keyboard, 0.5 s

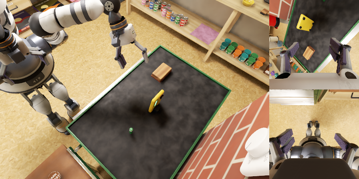R -360 514 357, 0 100 0, -66 0 -75, 120. L 26 537 439, 39 84 -37, -88 46 13, 94. Camera 720, 4 87 50, 100 -5 0

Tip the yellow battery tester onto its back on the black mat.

L> d38 f10 s58 k31 q36 j12
